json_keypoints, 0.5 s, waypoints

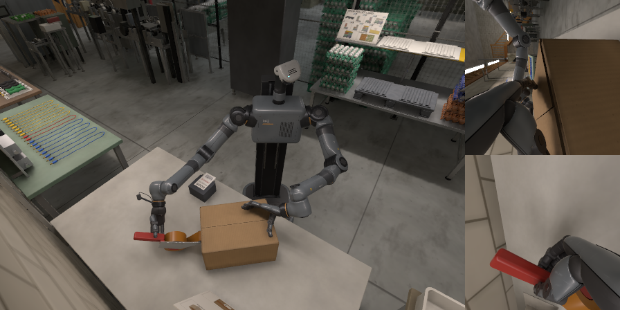R 698 -579 145, 96 26 -6, 0 -24 -97, 16, tips 13 30 124, 25 61 124, 6 65 125, -15 69 122. L 629 -118 178, 47 -63 -62, 75 66 -9, 96, tips 12 37 106, 32 -130 106, 6 -131 107, -20 -131 104. Base. Camera 1221 -154 1154, -73 -7 -68, -6 100 -4
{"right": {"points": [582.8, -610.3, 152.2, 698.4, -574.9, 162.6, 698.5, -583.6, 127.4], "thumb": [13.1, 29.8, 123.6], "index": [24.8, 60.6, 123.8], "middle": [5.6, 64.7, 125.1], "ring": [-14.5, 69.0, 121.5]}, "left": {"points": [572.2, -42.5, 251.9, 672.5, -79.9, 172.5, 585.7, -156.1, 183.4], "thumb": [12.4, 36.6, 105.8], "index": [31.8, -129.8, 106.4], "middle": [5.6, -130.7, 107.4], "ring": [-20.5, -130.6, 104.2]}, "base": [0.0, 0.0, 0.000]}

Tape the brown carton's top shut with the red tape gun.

{"right": {"points": [585.9, -604.0, 149.1, 701.4, -569.8, 151.8, 701.2, -574.3, 131.0], "thumb": [25.6, 59.3, 111.7], "index": [23.7, 49.6, 119.8], "middle": [5.6, 53.3, 121.0], "ring": [-14.2, 60.2, 119.2]}, "left": {"points": [572.8, -42.9, 235.8, 673.8, -79.2, 156.7, 586.4, -155.1, 165.1], "thumb": [26.2, 37.7, 105.9], "index": [32.0, -128.4, 107.9], "middle": [5.6, -130.1, 108.1]}, "base": [0.0, 0.0, -0.001]}
